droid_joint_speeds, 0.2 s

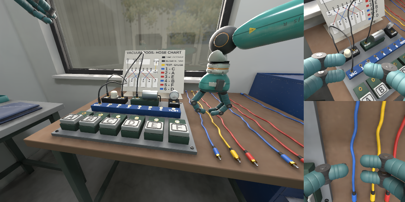R joints 86 52 -82 81 -88 77 -35, 528 -205 60, -2 0 -100, -14 -99 1, 14, tips 0 -16 129, 12 15 130, -12 15 130. L joints 66 71 -19 84 -83 76 -109, 597 307 364, 56 -52 -64, -69 -72 -2, 22, tips 0 20 129, 12 -19 130, -12 -19 130. Torso joints 480. Base. Head 0 23. Camera 201 0 251, 92 0 -39, 0 -100 0

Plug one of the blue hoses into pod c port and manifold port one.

[-0.03, -0.02, -0.01, -0.01, -0.02, -0.03, 0.01, 0.88, 0.000, 0.000, 0.000, 0.000, 0.000, 0.000, 0.000, 0.000, 0.000, -0.01, 0.01, 0.01, 0.01, 0.00, 0.00, 0.01, 0.82, 0.000, 0.000, 0.000, 0.000, 0.000, 0.000, 0.000, 0.000, 0.000, 0.000, 0.000, 0.000, 0.00, 0.00, 0.00]
